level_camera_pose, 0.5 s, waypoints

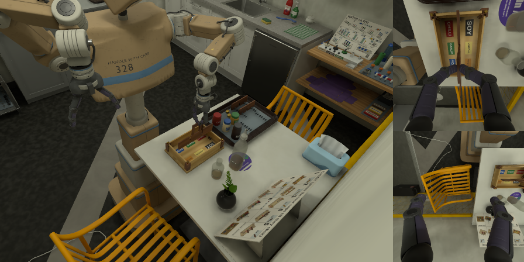R -287 542 582, 1 100 0, 78 0 62, 126, tips 0 -74 146, 0 74 147. L 62 798 830, -5 100 0, 66 4 -75, 0, tips 0 8 145, 0 -8 146. Base. Camera 1947, 5 72 69, 100 -6 0
R428635395501600500578500562126t500500500i500500500 L516700458495600500566504425000t500500500i500500500 B500500500

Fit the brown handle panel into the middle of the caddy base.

R428635396 L516700458490599495566503425000t500475485i500535476
